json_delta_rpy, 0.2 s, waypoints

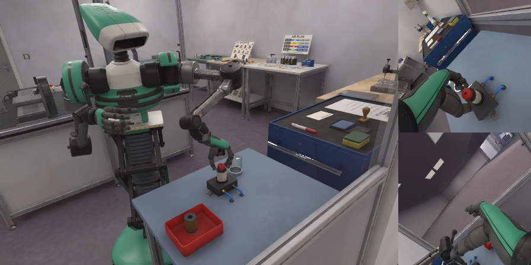R 420 36 353, 16 99 -4, 98 -15 8, 96, tips 15 -12 123, 21 106 124, 4 106 125, -13 107 122, -28 104 102. L 424 332 103, 0 -1 -100, 16 -99 1, 37, tips 15 -21 124, 24 -73 126, 6 -73 125, -10 -40 66, -21 -39 59. Base. Camera 1205 127 611, -90 15 -41, 20 98 -7

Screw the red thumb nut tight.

{"right": {"position": {"x": 0.1, "y": 0.0, "z": 0.4}, "thumb": {"thumb_x": 0.0, "thumb_y": 0.1, "thumb_z": 0.0}}, "left": {"position": {"x": 0.3, "y": 0.0, "z": -0.3}, "rotation": {"roll": 0.0, "pitch": 0.0, "yaw": 2.7}, "grip": 0.28, "thumb": {"thumb_x": 0.0, "thumb_y": -4.9, "thumb_z": 0.0}, "index": {"index_x": 0.0, "index_y": 5.8, "index_z": -0.6}, "middle": {"middle_x": 0.0, "middle_y": 5.7, "middle_z": 0.0}, "ring": {"ring_x": 0.0, "ring_y": -0.1, "ring_z": 0.2}, "little": {"little_x": 0.3, "little_y": 0.0, "little_z": 0.0}}, "base": {"forward": -0.1, "left": 0.0, "turn_left": 0.0}}
